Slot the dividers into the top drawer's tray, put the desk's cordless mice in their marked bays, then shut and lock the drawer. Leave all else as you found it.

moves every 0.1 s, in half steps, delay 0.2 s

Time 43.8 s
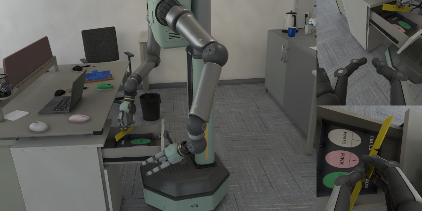C522 R446696656479589460408468479000t500493644i523493641m500510648r477497643e486631764 L492686554439557555567500574009t500515645i523398629m500488647r477399631e551579561

R505496496515482515500
R505496496514484512500
R505496496513486510500t500517492
R504496497510490508500
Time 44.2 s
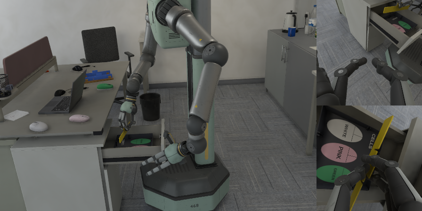C522 R446696655474591467415462464000t500493644i523493641m500510648r477497643e477629762 L492686554439557555567500574009t500515645i523398629m500488647r477399631e551579561

R503498499504494505500
hold
hold
R502498501500500500500
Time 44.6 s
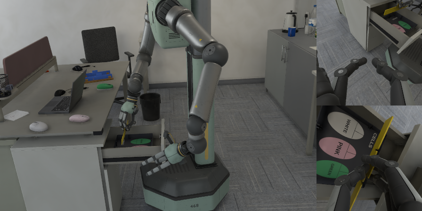C522 R447695654472591471419461457000t500493645i523493641m500510648r477496642e474629761 L492686554439557555567500574009t500515645i523398629m500488647r477399631e551579561

hold
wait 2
R499500502499500497500
R499504502499498493500
R501508503499498490500
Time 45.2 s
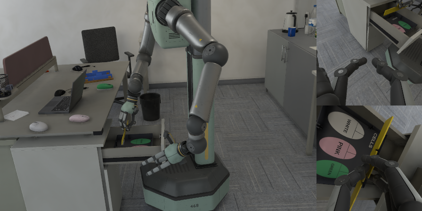C522 R447695654472591471419461456000t500493645i523493641m500510648r477496642e475629760 L492686554439557555567500574009t500515645i523398629m500488647r477399631e551579561

R501510503499498490500
R501514503499498490500
R501520503
R501526503497500498500
